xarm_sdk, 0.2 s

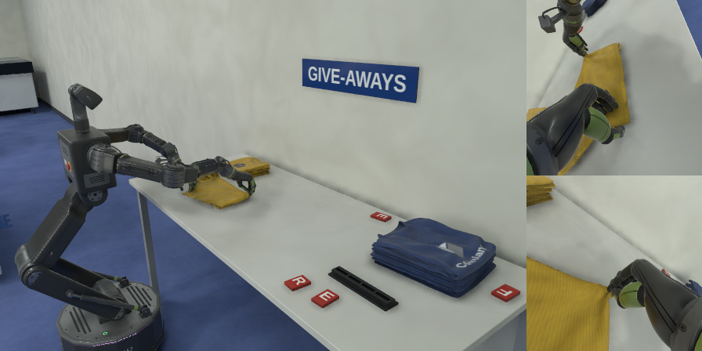R 652 -366 44, 21 -4 -98, 95 -22 22, 0, tips 13 53 119, 21 53 125, 2 57 126, -12 49 122, -28 51 109. L 450 -91 28, -1 -1 -100, -49 87 0, 36, tips 15 -21 124, 21 -72 125, 4 -72 125, -13 -73 122, -28 -75 109. Base. Camera -386 -2026 828, 53 78 -34, 82 -57 -3
right.set_servo_cartesian([652.2, -365.6, 44.4, 167.4, -0.4, 77.2])
right.set_gripper_position(0)
right.move_thumb(13.4, 53.3, 118.9)
right.move_index(21.3, 52.6, 124.6)
right.move_middle(1.5, 56.8, 126.1)
right.move_ring(-12.3, 48.6, 122.0)
right.move_little(-27.8, 50.9, 109.3)
left.set_servo_cartesian([450.5, -90.9, 27.5, -179.9, -0.8, -150.6])
left.set_gripper_position(317)
left.move_thumb(14.7, -21.4, 124.4)
left.move_index(20.9, -72.2, 125.2)
left.move_middle(3.8, -72.3, 125.1)
left.move_ring(-12.7, -73.1, 122.0)
left.move_little(-27.7, -74.7, 109.3)
base.move(0.0, 0.0, 0.0)

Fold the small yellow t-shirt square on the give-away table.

right.set_servo_cartesian([652.2, -365.7, 44.3, 167.4, -0.4, 77.2])
right.move_thumb(21.2, 80.0, 99.7)
right.move_index(19.3, 31.2, 113.3)
right.move_middle(4.7, 41.6, 118.1)
left.set_servo_cartesian([450.3, -90.8, 18.1, -179.9, -0.8, -150.5])
left.set_gripper_position(318)
left.move_thumb(14.9, -21.7, 124.4)
left.move_index(20.9, -72.0, 125.1)
left.move_middle(3.8, -72.2, 125.1)
left.move_ring(-12.7, -73.2, 122.0)
left.move_little(-27.6, -74.7, 109.3)
base.move(0.0, 0.1, 0.0)
